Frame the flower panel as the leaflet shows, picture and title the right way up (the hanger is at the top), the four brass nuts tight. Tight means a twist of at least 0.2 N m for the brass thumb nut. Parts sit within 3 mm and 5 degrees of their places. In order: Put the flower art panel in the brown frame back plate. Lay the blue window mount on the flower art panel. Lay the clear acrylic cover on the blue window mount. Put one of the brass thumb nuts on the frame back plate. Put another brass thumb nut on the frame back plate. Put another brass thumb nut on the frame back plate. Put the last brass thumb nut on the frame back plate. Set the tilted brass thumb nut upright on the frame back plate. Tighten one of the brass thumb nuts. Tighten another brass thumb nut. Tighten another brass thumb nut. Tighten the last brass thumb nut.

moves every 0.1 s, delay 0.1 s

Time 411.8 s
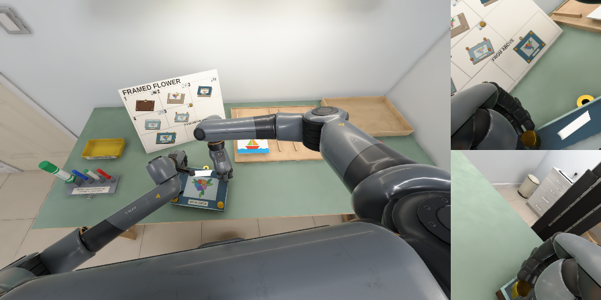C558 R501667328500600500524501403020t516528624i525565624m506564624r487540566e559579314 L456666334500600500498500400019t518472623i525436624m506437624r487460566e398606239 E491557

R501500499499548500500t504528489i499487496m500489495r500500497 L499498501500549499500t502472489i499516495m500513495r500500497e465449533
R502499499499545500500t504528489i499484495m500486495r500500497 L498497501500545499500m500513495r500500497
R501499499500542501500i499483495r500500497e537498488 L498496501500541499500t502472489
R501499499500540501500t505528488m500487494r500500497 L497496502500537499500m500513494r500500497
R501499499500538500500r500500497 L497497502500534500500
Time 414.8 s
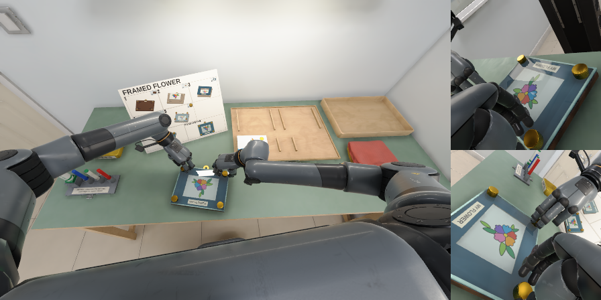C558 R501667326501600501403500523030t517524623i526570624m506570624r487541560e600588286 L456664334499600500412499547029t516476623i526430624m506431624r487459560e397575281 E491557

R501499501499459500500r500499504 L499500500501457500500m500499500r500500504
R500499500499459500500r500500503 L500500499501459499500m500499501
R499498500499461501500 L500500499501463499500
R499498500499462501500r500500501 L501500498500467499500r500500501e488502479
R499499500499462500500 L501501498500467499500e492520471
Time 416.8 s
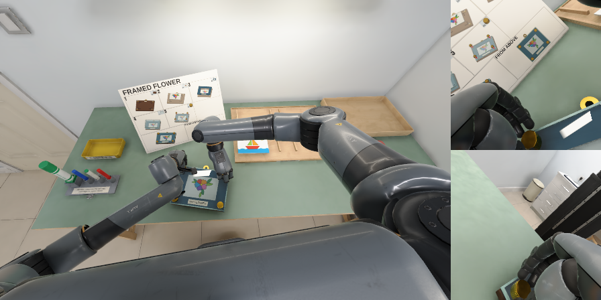C558 R501667328501600501530501405020t516527624i525565625m506564625r487540567e558578314 L456666335499600500504500400021t516473624i525435625m506436625r487460567e398606241 E491557

R501500499500546500500t504528489i499489495m500491494e537503492 L500501501500547500500t501491497i500504498m500503498r500500499
R502500498500547501500t505530488i499487495m500489495r500500497 L500500501500548499500t501484495i499507497m500505497r500500497
R501499498500543501500t505530488i499483494m500487495r500500497e539499489 L500498500499544499500t501476492i499510496m500507496
R501499498500540501500t505528488r500500497 L499497501500539499500t503467487i499516494m500511494r500500497
R500499499500537501500r500500497 L498497502500534499500t504467486i499518493m500513494r500500497
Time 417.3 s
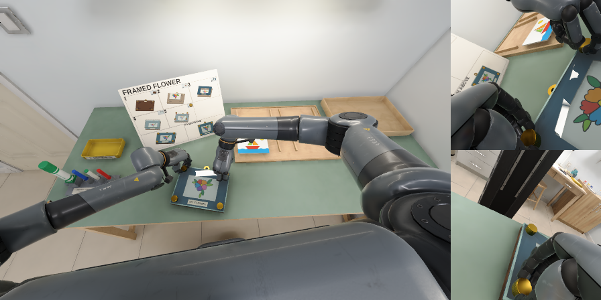C558 R501667327501600501456502410015t515532622i525564624m506562623r487540562e575579309 L457666334499600500433499426016t516471624i525438625m506440623r487460564e385585254 E491557

R500499499500535501500t505529488r500500497 L498497502500531500500r500500497
R500499498500536501500e528495487 L498497502500531500500t504468487r500500497
R500500498500537500500 L499497501499534501500t504469487r500500497e512496521
R500500498500538500500t506528488m500487494r500501498e526501482 L500497500499537501500t504471488m500512494e515514513
R500500498500539500500e526513472 L500497499499539500500t504473489i499517494m500512495r500499498
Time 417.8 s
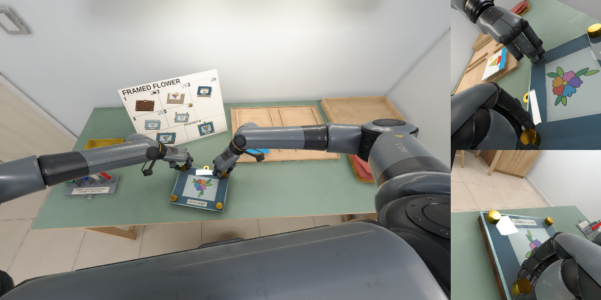C558 R501667327501600501409501459014t515532623i525564624m506562623r487540559e590578302 L456667334499600501402499480014t516469623i525437625m506440623r487460560e387570271 E491557

R500499498501540500500 L500497500499542500500t503474490m500511495r500499498
R500499498501542501500r500502499e517534456 L501498500499545500500i499516494
R499500498501545501500 L501498500499547500500t503475491m500510495r500499499
R499500499501548501500 L501498499500549501500t503476491
R499499500501551500500 L500498499500552501500i499515495r500499499e537499528
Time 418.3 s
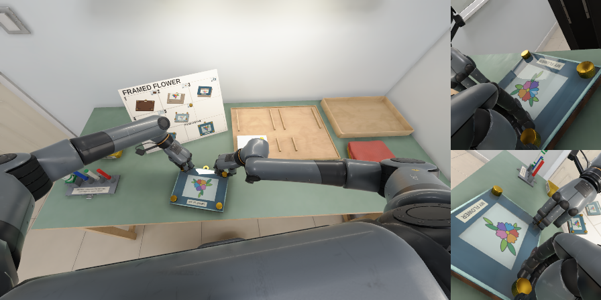C558 R501668326501600500406501534014t516532623i525564624m506561623r486543556e600592282 L456666334500600500417500556014t516470623i525437625m506440623r487458557e400577282 E491557

R500499501501553500500 L500498499500554501500
R501499501501539500500 L500498500499539501500t503475491i499515495
R501499501501517500500 L500498500499517501500
Lm500510496
R501500501500501499500t505527489i499484494m500489495 Lt503477492m500509496
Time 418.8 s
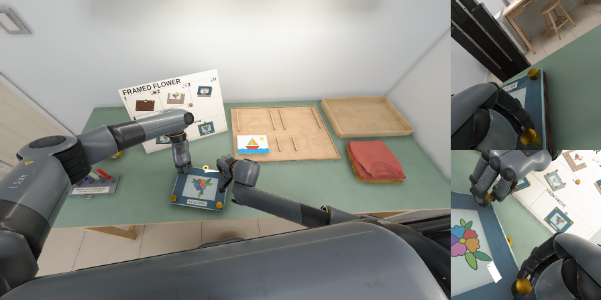C558 R500667326500600501452499588014t516532623i525564624m506561623r486543556e589612258 L456666334500600500476500597014t516470623i525437625m506441623r486457556e414577292 E491557

R501499500t505529488i499483494m500488494 Lt503475491m500510495
R501499500
Rt504526490i499484495m500489495 Lt503478492i499514495m500509496
R500499500500498500500t502512496i499493498m500495498 L501499500500499500500t501490497i499506498m500504498
R500499500500496500500t500499500i500501500m500501500 L501498500500496500500t500501500i500499500m500499500
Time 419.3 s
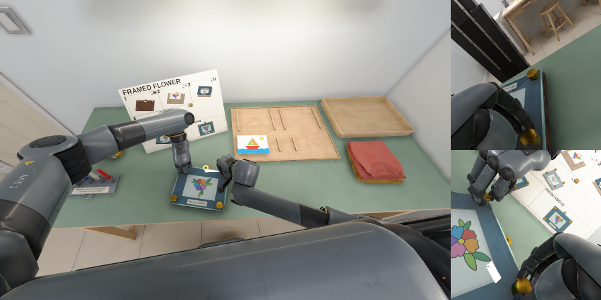C558 R500667326500600501453499588014t517532623i525564624m506561623r486543556e589612258 L456666334499600500476500597014t516470623i525437625m506440623r486457556e415577292 E491557

R499499499500490499500t500499500 L502498500501490500500t500501500
R499498499500482499500t500499500i500502500m500502500 L501497500501482500500t500501500i500498500m500499500e487497495
R499498498500469500500t500499500i500502500m500502500 L501497500500468500500t500501500i500498500m500498500
R499497498499455500500t500497500i500503500m500503500 L500497500500455500500t500503500i500497500m500496500
R500498498499450500500t500494500i500504500m500505500r500498504 L499499500500450499500t501506500i501494500m500493501r500502504e463498474
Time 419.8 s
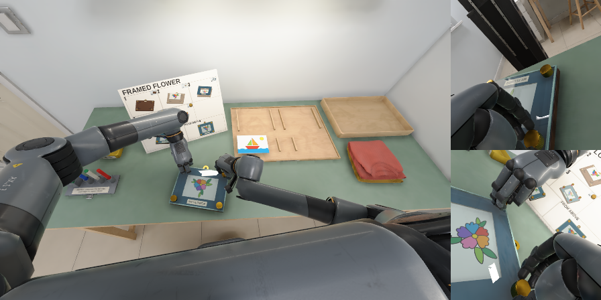C558 R500667326501600501435500576020t517529623i525567624m506564624r486543556e595606265 L457665334499600501456499590020t516473624i525434625m506439624r486457556e409576289 E491557

R501499499499453500500t500495500i500502500m500505500r500499505 L499500501501452499500i500496500m500493501r500501505
R502500500499456500500m500503500r500499505 L499500501501455499500t501502500r500500507
R502500501499458500500r500499506 L499499500501456499500t500499500r500501506
R502499501499459500500r500499505 L499500500501457500500r500501505e476489477
R501499500499459500500r500499504 L499500500501460500500t500499500
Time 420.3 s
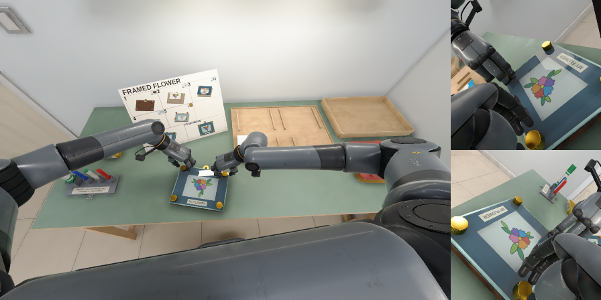C558 R501666326501600501400501501030t517524623i526570624m506570624r487541562e597580296 L457664335499600500403499523031t517478624i526430625m506431625r487458562e391574275 E491557

R500499500499459500500 L500500499501463499500
R499499500499460500500 L501501498501465499500r500500501e488510474
R499498501499461499500 L501501498501466499500
R499499500499462499500 L501501498501466499500
R499500500499462499500 L501501498501465500500
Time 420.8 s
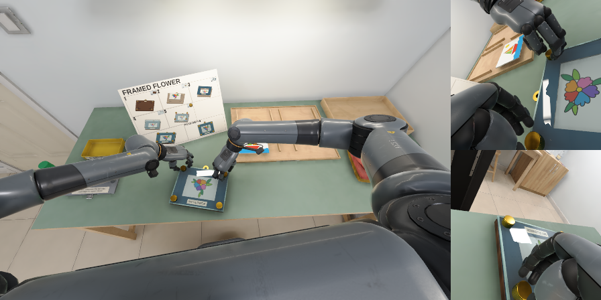C558 R501666327500600501431501427030t517523623i526570624m506570624r487540566e583578307 L456665335499600499415498447030t517477624i526430625m506430625r487460567e383575263 E491557

R500501501500456499500 L501502498501459500500
R499500500500449499500 L501502499501450501500
R498501500500446499500e454496511 L499502500501445501500
R499502500500448499500 L498502500502446501500
R500501501500466498500 L499502499502465502500
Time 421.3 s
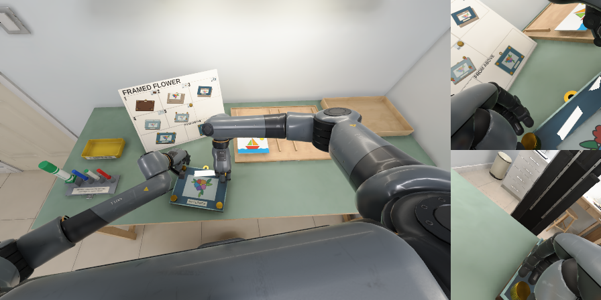C558 R501666327499600501510501401030t517523623i526570624m506570624r487540566e562578313 L456665335500600499483499401030t517477624i526430625m506430625r487460567e393600243 E491557

R500500500500487498500 L500501499501487502500
R500500500
R500500500500500500500
Rt500501500i500498500m500499500 Lt500498500i500504499m500502500
R499501499500503500500t500507500i499493500m500493500 L500501500500502500500t500492500i499507499m500508500
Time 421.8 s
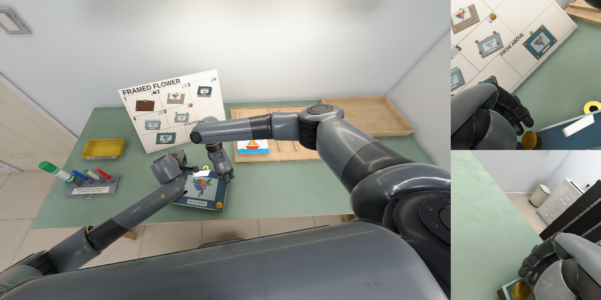C558 R501666328500600500540500408030t517523623i526570624m506570624r487540566e556578314 L456665335500600500515500401030t517477624i526430625m506430625r487460567e401608240 E491557

R499502499500506501500t500511500i499489500m500489500 L500501501500506500500t500489500m500511500
R499502499500512501500t500507500i500495500m500493500 L500501501500512500500t500493500i500504500m500505500
R500501499499519500500t501505498i500499499m500501499 L500500501500519499500t500502500i500504501m500504500
R500501499499533500500t503518494i500494497m500497497r500500497e522502497 L500500501499533499500i500504500m500500499
R501501499500545500500t504529488i499488495m500491495 L501500501499547500500t501491498i500502499m500503499
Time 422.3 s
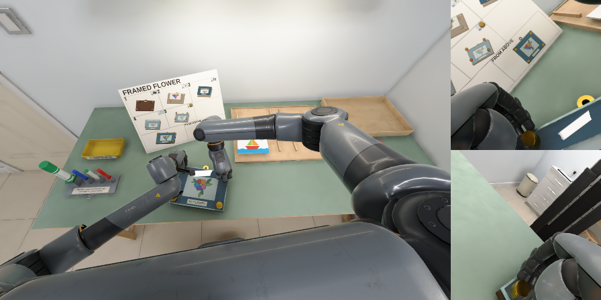C558 R500667328500600500522500403019t516527624i525564625m506563624r487540566e559579314 L456666335500600500497500400019t517473624i525436625m506438625r487460567e397605241 E491557

R501501499500547500500t504528489i499486495r500500497 L501499501500549499500t502476493i500506497m500508496r500500498e468450534
R502500498499544500500t505529488i499483494m500489495r500500497 L500497501500544499500t503465487i499511495m500513494r500500497
R501499498499541501500t505528489m500489496r500500497 L500497501500540499500t504463485i499514495m500515493
R500499498500538501500r500500497e534497487 L499497502500536499500t503466485i499516494r500500497
R499499498500537500500t506528489r500500497 L499497502500532499500t503468486r500500497
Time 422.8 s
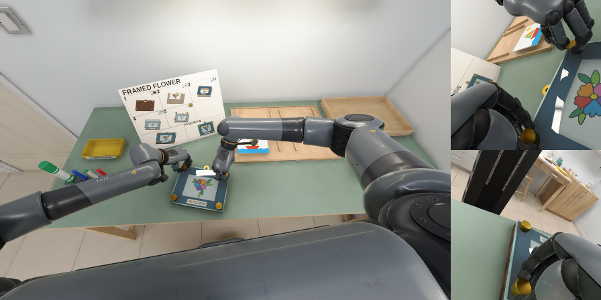C558 R501667327500600500444500417015t515531622i525564624m506561622r487540562e578580308 L456667335499600500424499435015t517469624i525437624m506439624r487460564e384580258 E491557

R499499498500536500500 L499497502500532500500t503469487r500500497
R500500498500538500500 L500497501500535500500t502470488i499516494m500514493r500500497e512499520
R500500498500540500500r500501498 L502496500500538500500t502472489i499515495m500514494r500500497e515515513
R500500498500540501500e525511474 L502497499499541499500t502473489m500513494
R500500498500541501500 L502497498499543500500t502473490i499514495r500499498
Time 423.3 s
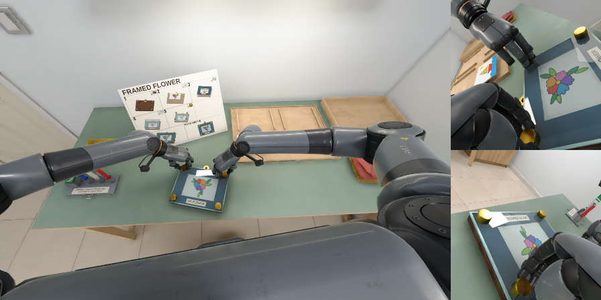C558 R501667327501600500403501474015t516531622i525564624m506561623r487540558e593578300 L456666335499600501400499494014t517469624i525437624m506440624r487460560e389573272 E491557

R499500498500542501500r500502499e516537454 L503497499499545500500t502474490m500512494r500499498
R499499499501544501500 L503498498499547500500
R499499500501546500500 L503498498500548500500t502475491i499513496m500512495r500499499
R499499501501550500500 L502498498500551500500t502474490m500511495e536499527
R499499501501553500500 L502498498499553500500
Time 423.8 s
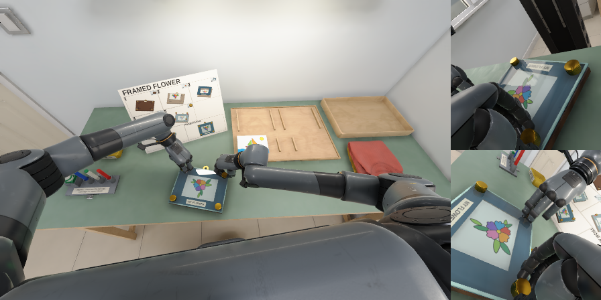C558 R500668326500600499414500551015t516531623i525564624m506560623r486543556e599598275 L456667334500600501429499571014t517470624i525437624m506440624r487458557e404578285 E491557

R501499501501539500500 L503497499499539500500
R501499501501517499500 L503497499500517500500
L502499499500504501500t501475491r500499500
hold
Lt501476491
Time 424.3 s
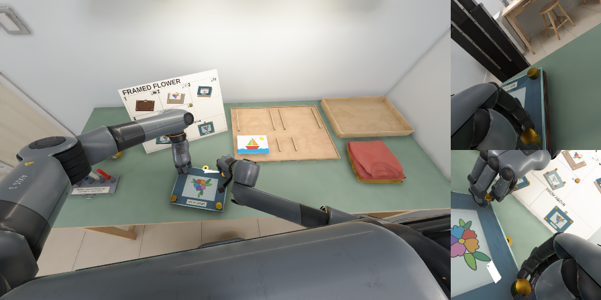C558 R500668326500600500453500588015t516531623i525564624m506560623r486543556e589612258 L456666334500600500476500597014t517469624i525437625m506441624r486458557e415577292 E491557

Rt505526490i499485495m500491496 Lt502478492i499511496m500509496
R500499500500499500500t502512496i499493498m500496498 L501498500500499500500t501490497i500505498m500504498
R501499500500496500500t500499500i500501500m500501500 L501498500500496500500t500501500i500499500m500499500
R501499500500490500500t500499500 L500497500500490500500i500499500
R501499500500482500500t500499500i500501500m500502500 L500497500500482500500t500501500i500498500m500499500
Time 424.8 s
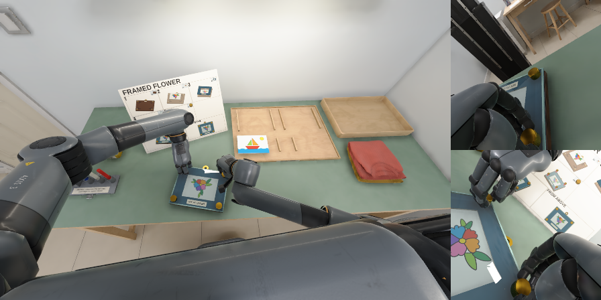C558 R500667326500600500451500587016t516530623i525564624m506561623r486543556e590611258 L456666334499600500475500597016t517470624i525436624m506440624r486457557e414577291 E491557

R500498499500468500500t500499500i500501500m500502500 L500497501500468500500t500501500i500498500m500498500e478498488
R499498498500454500500t500497500i500503500m500504500 L500497501500455500500t500503500i500497500m500497500
R499498498500451500500t500495501i500505500m500506501r500498504 L499498500500451499500t501506499i501494500m500492500r500502504
R501499499500455500500i500504500m500506501r500499505 L499500500501453499500t501504500i500496500r500503506e465495473
R502500500499458500500i500501500r500499505 L499500500501456500500i500499500r500502507
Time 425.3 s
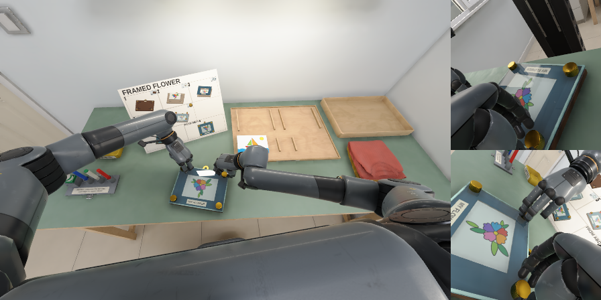C558 R500667326500600501408500540025t516526623i526569624m506566623r487542557e600595279 L456665334499600500421500561026t516475624i525431625m506435625r486457557e401577283 E491557

R502500501499459500500t501499500r500499506 L499500500500457500500r500501506
R502500502500459500500r500499505 L499500501501458499500t500499500
R500499501499459500500r500499504 L499500501501460499500
R499498499499459500500 L499500499501462500500r500500501
R499498499499460500500 L500500498501464500500e487504476
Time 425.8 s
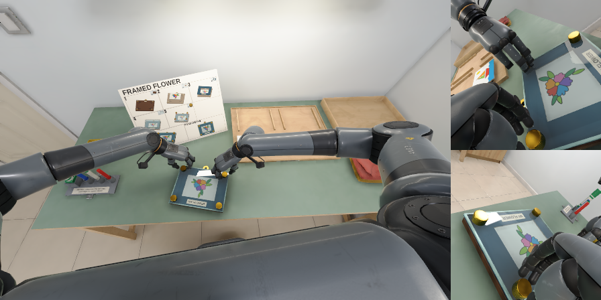C558 R501667327500600501406500465030t517523623i526570624m506570624r487540566e592577302 L456665335499600500401499486030t517477624i526430625m506430625r487460566e387573270 E491557

R500499500499461499500 L501501498501466499500
R499500500500461499500 L502501498501466499500e497532464
R499500500500460500500 L502501499501464500500
R499500500500455499500 L501502498500457500500
R499500500500449499500 L500501499501450501500
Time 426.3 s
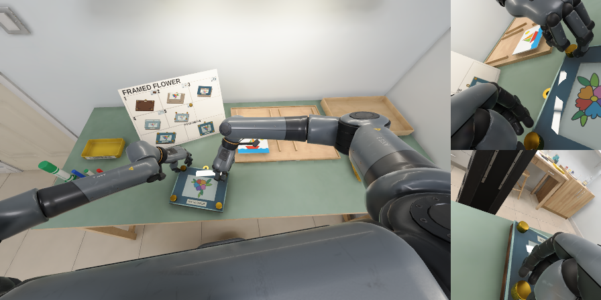C558 R501666327499600501454500411030t517523623i526570624m506570624r487540566e576578310 L456665335500600499432499427030t517477624i526430625m506430625r487460566e384584254 E491557

R499501500500446499500e454497510 L499502500502446502500
R499502500500448499500 L498503500502446502500
R499501500500466499500 L499502499501464501500
R500501500500487499500 L500501499501486501500
hold
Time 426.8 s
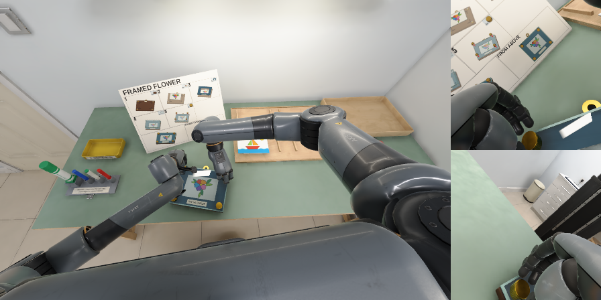C558 R500667327499600500537500407030t517523623i526570624m506570624r487540566e557578314 L455665335501600500513500401030t517477624i526430625m506430625r487460566e402608239 E491557

R500500500
Rt500502500i500498500m500499500 Lt500497500i500502500m500502500
R499500499500502499500t500507500i499493500m500493500 L501500500500503500500t500492500i499508500m500508500
R500500498500506499500t500511500i499489500m500489500 L501501500499506500500t500495500i500504500m500504500
R500501498500512500500t500502500i500499500m500499500 L500501500499512500500t501489497i500504499m500504498r500500499
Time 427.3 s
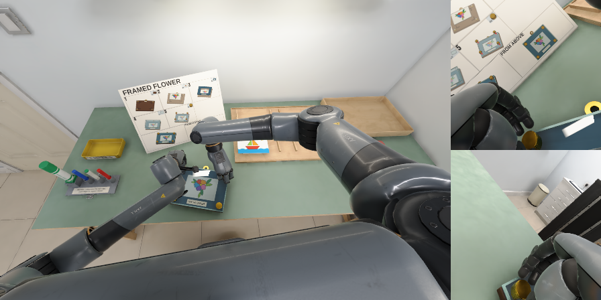C558 R500667327500600500538500408026t517526623i525568625m506569624r487540566e556578314 L456666335500600500513500401025t517474624i525433625m506433625r487460566e402609239 E491557

R500501499500519500500t501511496i500497498m500498498r500500499 L500500501500519500500t502478492i499507497m500507496r500500497e481485506
R501501499500532500500t503524491i499491496m500494496r500500497e523501497 L500500501500533500500t503469487i499513495m500512494
R501501500500545500500t504532487i499486495m500488495 L500499502500547499500r500500497
R501500500500548500500t505528489i499484495r500500497 L499498502500548499500t502472489i499516495m500513495r500500497
R501499499500544500500t505528489i499482494m500489496r500500497e538500490 L499497502500544499500i499515495r500500497
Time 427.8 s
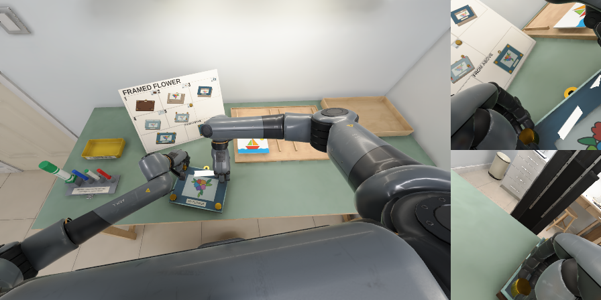C558 R500667327501600501499501400016t516531622i525565624m506563623r487540565e566579312 L456666335499600499473499404015t518468622i525436624m506437623r487460564e390597245 E491557

R501499498500540501500r500500497 L499497502500540499500r500500497
R501499499500539501500r500500497 L499497502500536499500t504472488r500500497
R501500499499538501500r500500497 L498497502500533500500
R500500498499538500500e529495486 L498497502500534500500
R500500498500539500500 L499497501500537500500r500499498
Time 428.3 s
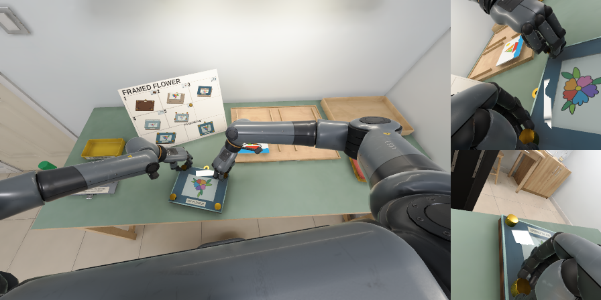C558 R501667327501600500423501436015t515532623i525565624m506562623r487540560e585579305 L456667334499600500410499457015t517468623i525436624m506437623r487460559e384573266 E491557

R500501498500540500500t506528488m500489495r500501498 L501497501499539500500
R500500498500541500500e526513472 L502497500499541500500
R500499499500541501500e523528461 L502497499499543499500t503473489m500514494r500498499
R499499499501542501500r500502499 L502497499499544499500
R499499499501544501500 L503497499500546500500
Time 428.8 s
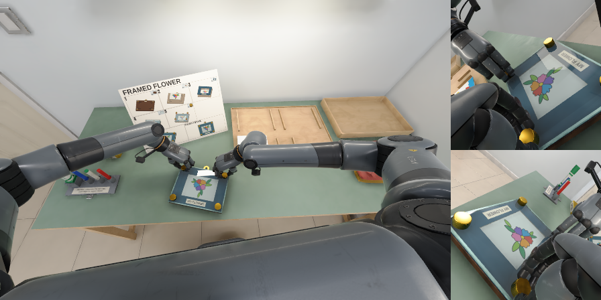C558 R501668326502600500400502498015t515532622i525565624m506562623r487541557e598583292 L456667334499600500402499521015t517468622i525436624m506437624r487459557e395575278 E491557

R498499499501547501500 L502498498500548500500
R499499500501550501500 L502499498499551500500e538501527
R500498501502552501500 L502499498499553500500
R501498502502537500500 L503498499500537501500
R500498502501516500500 L503498499500515501500
